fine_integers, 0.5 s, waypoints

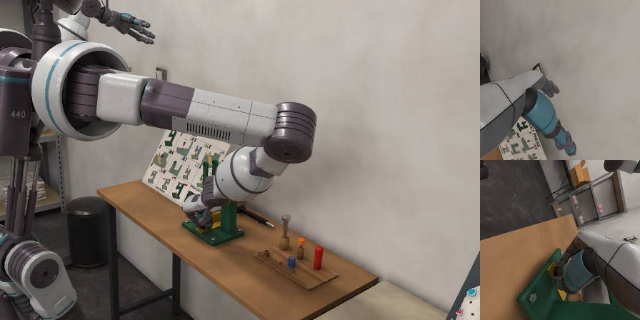R 493 -182 45, 53 6 -85, -2 100 6, 12, tips 22 36 153, 23 83 155, 9 54 92. L 756 336 645, 48 -84 -27, -71 -55 44, 119, tips 21 14 152, 30 -130 154, 6 -130 154. Base. Camera -735 -1159 837, 78 53 -33, 57 -82 5
49300,-18242,4452,-107,25822,830,1233,2159,3570,15288,2288,8257,15491,873,5428,9177,75616,33645,64451,19168,-5708,10927,11900,2139,1353,15193,2992,-12959,15360,578,-13010,15448,0,0,0

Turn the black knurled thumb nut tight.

49252,-18199,4437,2393,25654,155,0,2458,6510,14293,2879,4918,14311,877,5436,8346,75611,33664,64476,19167,-5710,10931,11900,2133,1349,15194,2993,-12955,15362,578,-13005,15449,6,-13,-2
